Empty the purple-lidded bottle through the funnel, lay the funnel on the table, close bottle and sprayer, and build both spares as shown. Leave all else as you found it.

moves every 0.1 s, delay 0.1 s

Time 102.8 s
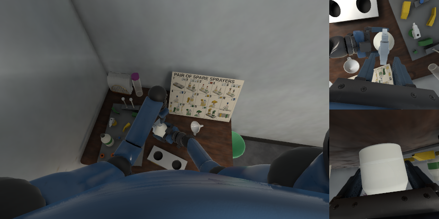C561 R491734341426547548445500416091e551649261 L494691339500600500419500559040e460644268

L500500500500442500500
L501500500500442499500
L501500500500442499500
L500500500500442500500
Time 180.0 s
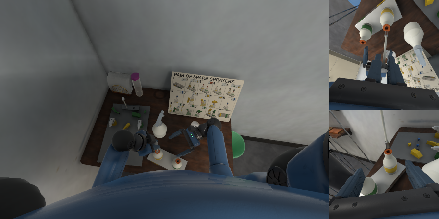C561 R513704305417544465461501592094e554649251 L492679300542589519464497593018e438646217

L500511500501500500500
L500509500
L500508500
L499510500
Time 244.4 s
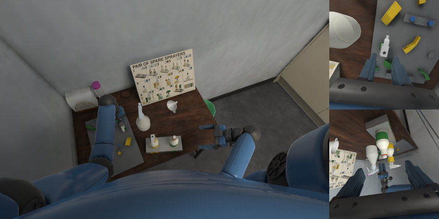C561 R545693315418556512486500401093e548648243 L434716345500600500410500457034e444645267

hold
hold
L500503500
L500506499
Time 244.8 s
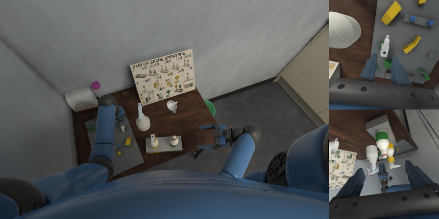C561 R545693315418556512486500401093e548648243 L434716345500600500410500457034e444645267

L500510499500501500500
L500515500
L499518500
L499518500
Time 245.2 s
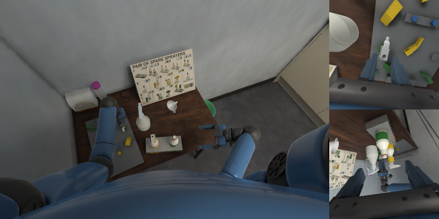C561 R546693315418556512486500401093e548648243 L434722345500600500409500457034e444645268

L500515500
L500511500
L500506500
L500503500
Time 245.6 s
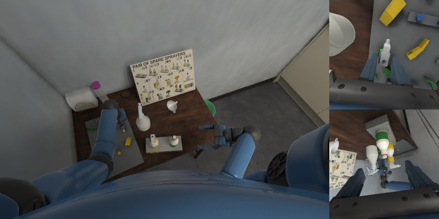C561 R546693315418556512486500401093e548648243 L434728345500600500410500457034e443644269

hold
hold
L500500500500500501466
hold
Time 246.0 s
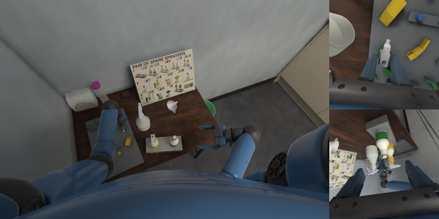C561 R545693315418556512486500401093e548648243 L434729345500600500410500457034e443644270

hold
hold
hold
hold
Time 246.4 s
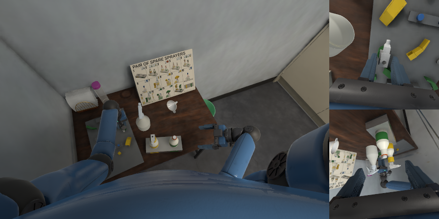C561 R545693315418556512486500401093e548648243 L434729345499600500410499457034e443644270

hold
hold
hold
hold
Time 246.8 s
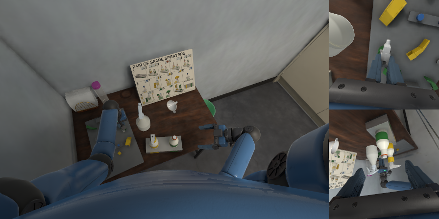C561 R545693315418556512486500401093e548648243 L434729345499600500410499457017e443644270

hold
hold
L500496500
L500491500
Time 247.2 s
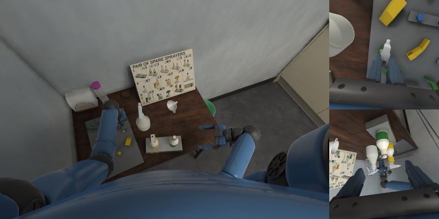C561 R545693315418556512486500401093e548648243 L434729345499600500410499457017e443644270

L500482499500499500500
L501472499500496500500
L503461497500491500500
L508452495500486499500
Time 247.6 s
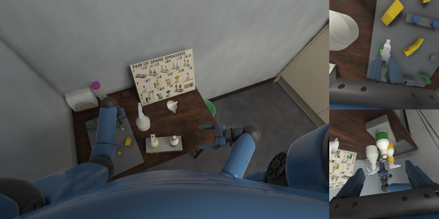C561 R546693315418556512486500401093e548648243 L434716344499600500413500451017e444645266

L518450491500480499500
L529451487499475500500
L541458484499473500500
L551466482499472500500
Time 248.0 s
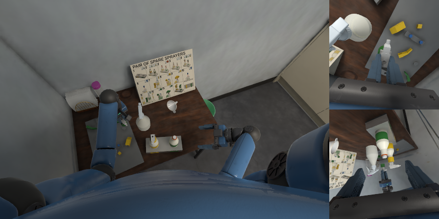C561 R546693315418556512486500401093e548648243 L443697340499600501431500428017e446647261

L557474481499472499500
L560479481500473499500
L562483480500473499500
L563486481499473499500
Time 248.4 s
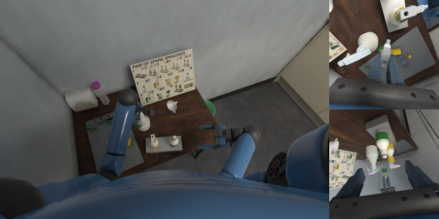C561 R545693315418556512486500401093e548648243 L468686332499600501466500406017e450648257

L564490482499472499500
L564493482500469499500
L562499483500466499500
L557505484500464499500
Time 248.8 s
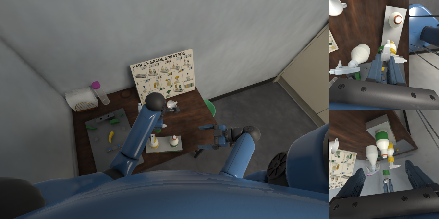C561 R545693315418556512486500401093e548648243 L495682325499600500510500400017e457647258

L547510487500466499500
L535513490500470499500
L521513494500477499500
L510510498500485499500
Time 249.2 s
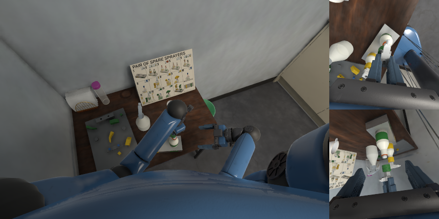C561 R545693315418556512486500401093e548648243 L514688320500600500557500418017e464645260

L504505499500492500500
hold
L500500500500500500500
L500500500
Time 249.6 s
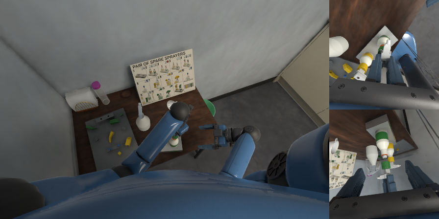C561 R546693315418556512486500401093e548648243 L515689319500600500563500422017e464645260

R500501500 L500501499
R498506504 L499503498502500498500
R495512508499500499493 L497506497504500495500
R487522509499499498500 L495510496507500493500
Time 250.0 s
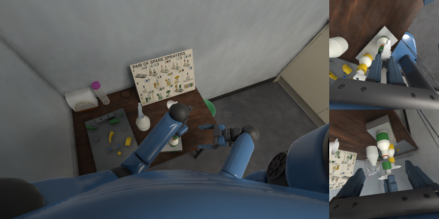C561 R545695316418556511486500401093e548649244 L515690319502600502563501422017e463646259

R479531509500498497485 L494512495509500491500
R470539505500499495500 L495511495508500492500
R463543501499501494480 L497508497505500495500
R461541498499502495500 L499506499
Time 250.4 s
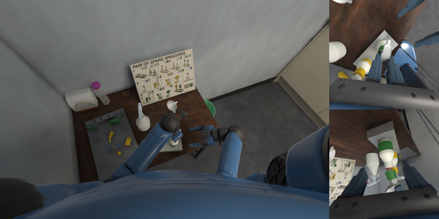C561 R534709319421561509488500401073e551649244 L513695317513598513563502422017e455648250

R463536498500502496500 L501504500
R468529501 L502503501
R473524502 L502502502499500501500
R479518503 L502503503496500503500
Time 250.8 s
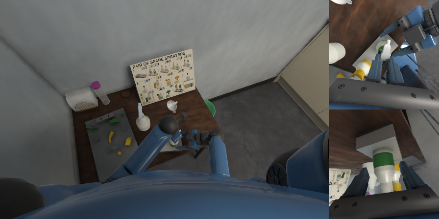C561 R519724319424564510487500401073e553649243 L513696317513598514563503422017e454648248

R484513503 L502504503493500505500
R491509502 L503506504491500507500
R495505502 L504507504490500508500
L503508503492500506500
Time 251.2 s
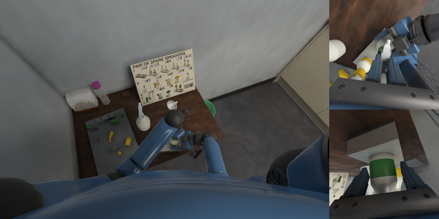C561 R512730320424564511486500401073e554649247 L515696320503600503563500423017e462646258

R500501501500501500460 L502509501496501503500
R501500501500501500460 L500510500
R500500501500500500460 L499510500499500499500
R500500501
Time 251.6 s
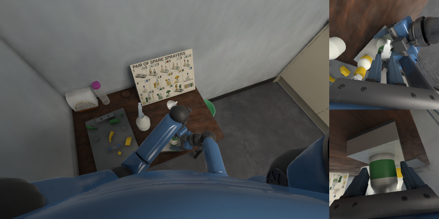C561 R512730320424564511485500401073e554649247 L515696320500600500563500422017e464646260

R500500501500500500460
R500500500499499500460
R500500499499499500490
R500500499500500500490
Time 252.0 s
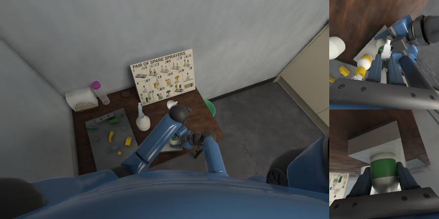C561 R512730320424564511486500401056e554649247 L515696320500600499563499423017e464646260

R500500499500500500490
hold
hold
hold
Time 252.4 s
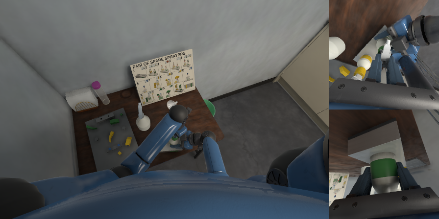C561 R512730321424564511485500401056e554649247 L515696320500600499563499423017e464646260

hold
hold
L500508500
L500506500
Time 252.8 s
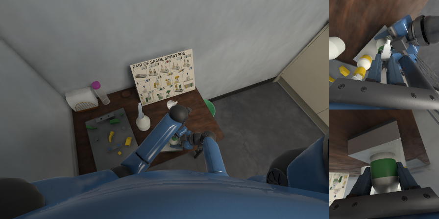C561 R512730321424564511485500401056e554649247 L515696320500600499563499423017e464646260

L500502500
L500498500
L500494500
L500490500
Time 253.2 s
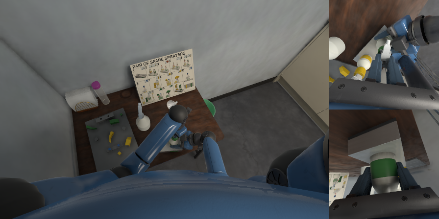C561 R512729320424564511486500401056e554649246 L515695319501600499563499422017e463646259

L500492500
L500495500
hold
L500499500
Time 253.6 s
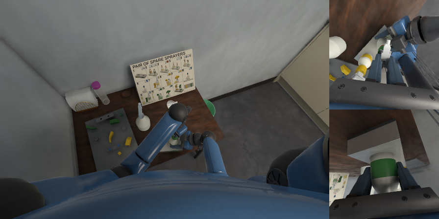C561 R512729320424564511486500401056e554649246 L515693319501600499563499422017e463646260

hold
hold
L501501498502502502500
L502503496506504504500
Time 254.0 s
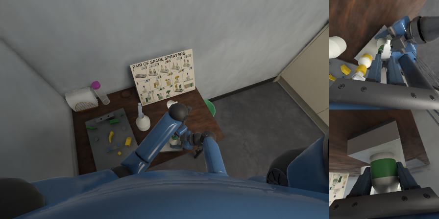C561 R512729320424564511486500401056e554649246 L515693319500600499563499422017e463646260

L502504494509505506500
L503505493511506507500
L502505494509505506500
L501505497506503504500
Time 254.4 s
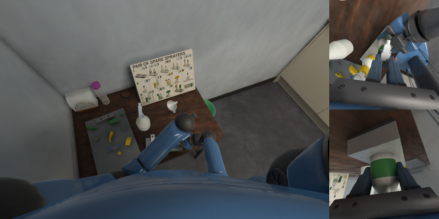C561 R512729320424564511486500401056e554649246 L516695317491599514555517418017e463647255

L500504500
L499504501
L499503502499499499500
L499503502498499498500
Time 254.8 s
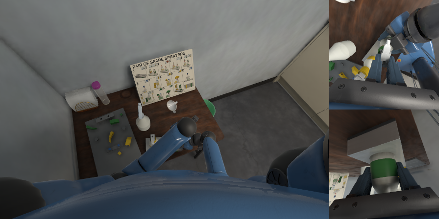C561 R512729320424564511486500401056e554649246 L516696317490598517554520418017e463647254

L498504502495497497500
L497504503492496496500
L496505504490495495500
L496506505490494495500
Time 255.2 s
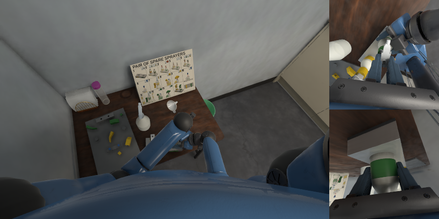C561 R512730320424564511486500401056e554649246 L516696318495600508559509419017e463646256

L497508503493496496500
L497509501496498499500
hold
hold
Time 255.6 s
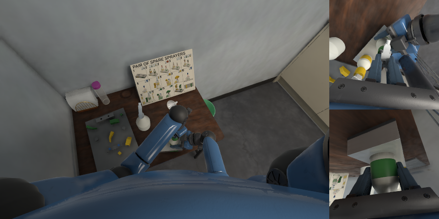C561 R512730320424564511486500401056e554649247 L515696319500600499562499422017e463646260

L499508500
L499506501
L498502501500499500500
L498498500
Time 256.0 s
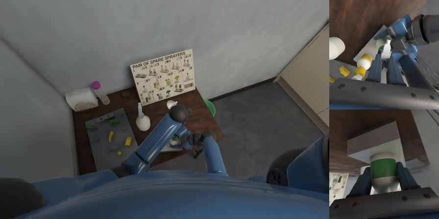C561 R512729320424564511486500401056e554649246 L515696319501600499563499422017e463646259

L499494500
L500490500
L501491500
L501495500
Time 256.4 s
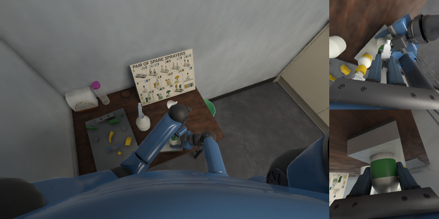C561 R512729320424564511486500401056e554649246 L514693319500600499563499422017e463646259

L500498500
hold
hold
hold
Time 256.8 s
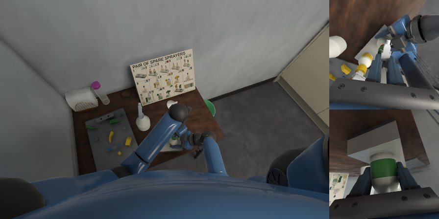C561 R512729320424564511486500401056e554649246 L515693319500600499563499422017e463646259

L502501500499501504500
L505503501498502508500
L508504502498503511500
L508505502497503513500
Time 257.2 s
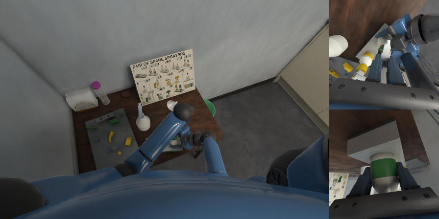C561 R512729320424564511486500401056e554649246 L516694319492600497561502421017e466644262

L506505501498502510500
L504504501499502506500
L501503500
L498503500
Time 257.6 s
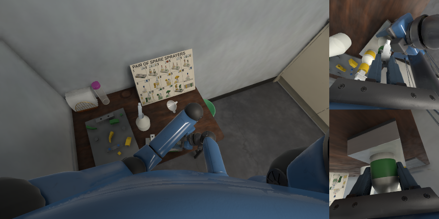C561 R512729320424564511486500401056e554649246 L518696320479598495558508419017e473641267

L497503499
L498502499500499498500
L497503499501498495500
L496504499502498492500
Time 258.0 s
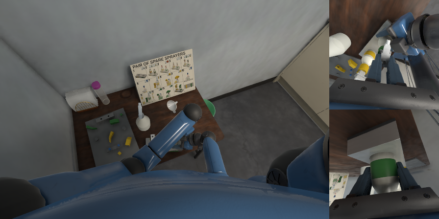C561 R512730320424564511486500401056e554649246 L517696320481598495559507419017e473641266

L494505499502497489500
L494505499502497488500
L495506500501498492500
L498507500500499497500
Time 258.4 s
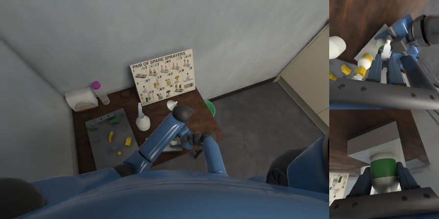C561 R512730320424564511486500401056e554649246 L516697320498600498562500422017e466645261

L499507500500499499500
hold
hold
L499505500
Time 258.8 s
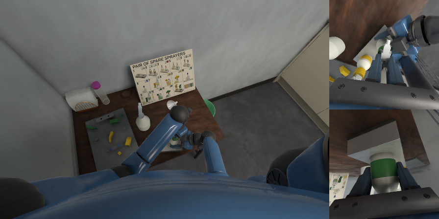C561 R512730320424564511486500401056e554649247 L515697320499600499563500422017e464645260

L499503500
L499499500
L499495500
L500491500
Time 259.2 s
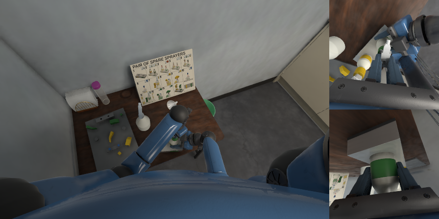C561 R512729320424564511486500401056e554649246 L515696319499600498563499422017e464645260

L500490500
L500492500
R500501500 L500495500
hold
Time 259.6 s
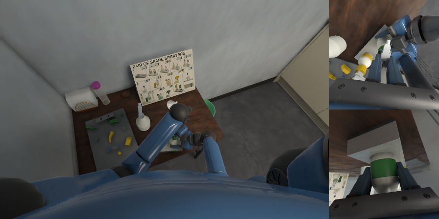C561 R512729320424564511486500401056e554649246 L515693319499600498563499422017e464645260

hold
hold
L501501502497500501500
L501503504493500501500
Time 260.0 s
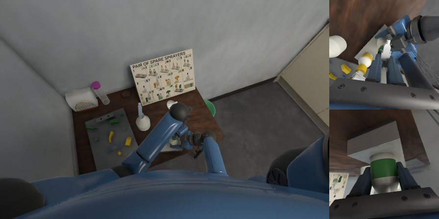C561 R512729320424564511486500401056e554649246 L515693320499600497563498423017e465645261

L502504507489500502500
L502505508487500503500
L501505506490500502500
L500504502495500501500
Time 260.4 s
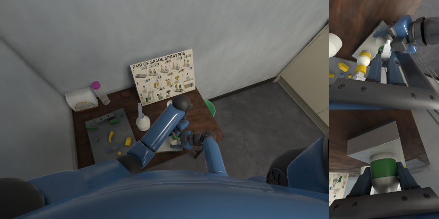C561 R512729320424564511486500401056e554649246 L516695322495598480563487424017e470641270

L500503500498500500500
L500502499
L500502498501500500500
L500503498503500500500
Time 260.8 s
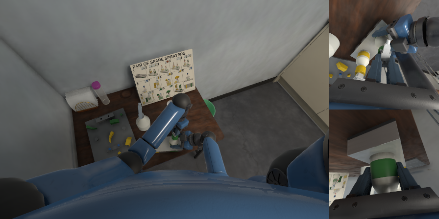C561 R512729320424564511486500401056e554649246 L516696322495598478563486424017e470641271

L499503497506500499500
L499503496508500498500
L498505495511500498500
L498506495512500498500
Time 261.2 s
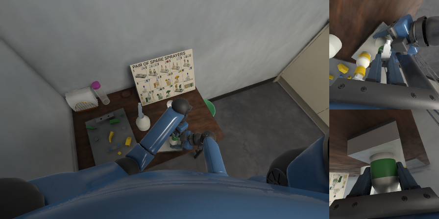C561 R512730320424564511486500401056e554649246 L516697321497599488563493423017e468643267

L499506496508500498500
L500503498503501499500
hold
L500501500500500500500
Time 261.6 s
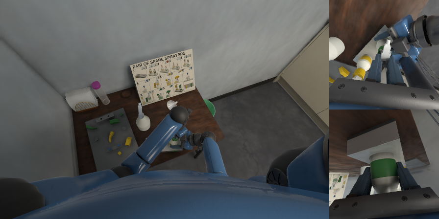C561 R512730320424564511486500401056e554649246 L515698319499600499563500422017e464645260

hold
hold
R500501500500499500500 L500501500500506500500
R500501500500498500500 L500501500500514500500
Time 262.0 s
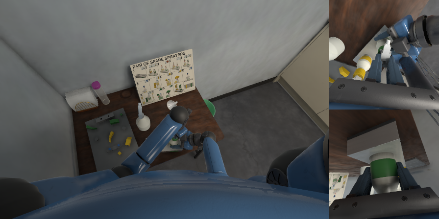C561 R512730320424564511486500401056e554649246 L515698319499600499562500421017e464645260

R500500500500496500500 L500501501500526500500
R500500500500494500500 L499501501500537500500
R500500500500492500500 L499501501500546499500
R500500500500491500500 L499501501500552499500
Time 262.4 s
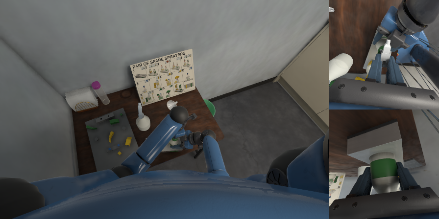C561 R512729319424564506492500400056e554649248 L515698319499600499522499402017e464645260

R500500500500491500500 L500501502500556500500
R500500499500491500500 L500501502500556500500
R499500499500491500500 L500501501500556500500
R499500499500491500500 L500501501500556499500
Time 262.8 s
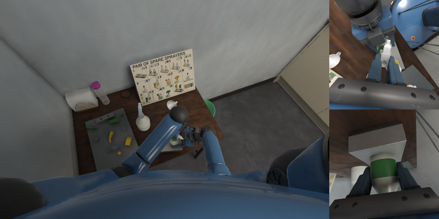C561 R512729319423564496506500400056e554649254 L515698320499600499443499418017e464645260

R500500499500491500500 L500501502500556499500
R499500499500491500500 L500501502500556500500
R499500499501491500500 L501501501500556500500
R500500498501491500500 L501501501500556499500
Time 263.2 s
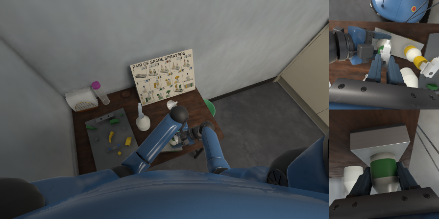C561 R512729319425564485519500402056e555649260 L515699320499600499401499489017e464645260

R500500499501491500500 L501501501499556499500
R499500499501491500500 L501501501500556499500
R499501499501491500500 L501501501500556499500
R499501499501491500500 L501501500500556499500
